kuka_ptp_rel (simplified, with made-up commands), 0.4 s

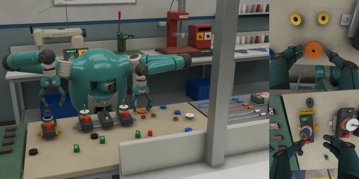R joints 125 90 -75 104 110 -101 -45, 479 -313 161, 0 1 -100, 1 100 1, 48, tips 0 -33 145, 12 33 146, -12 33 146. L joints 107 78 -69 137 -83 87 -6, 369 178 24, 0 0 -100, 0 -100 0, 62, tips 0 40 145, 12 -39 146, -12 -39 147. Torso joints 368. Base. Camera 1866 -319 688, -90 28 -33, 30 96 -1

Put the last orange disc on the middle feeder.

R: PTP_REL {A1 -1.74, A2 -6.39, A3 -4.87, A4 -20.13, A5 -4.85, A6 2.07, A7 -15.46}
R: GRIP(44.5)
R: SET_thumb({thumb_x 0.0, thumb_y -4.2, thumb_z 1.1})
R: SET_index({index_x 0.0, index_y 2.3, index_z 1.1})
R: SET_middle({middle_x 0.0, middle_y 2.4, middle_z 1.1})
L: PTP_REL {A1 -0.58, A2 -0.17, A3 -0.36, A4 0.10, A5 -0.92, A6 -0.37, A7 0.12}
L: GRIP(51.8)
L: SET_thumb({thumb_x 0.0, thumb_y -5.3, thumb_z 0.0})
L: SET_index({index_x 0.0, index_y 4.7, index_z 0.0})
L: SET_middle({middle_x 0.0, middle_y 5.0, middle_z 0.0})
SET_torso({t1 -0.8})
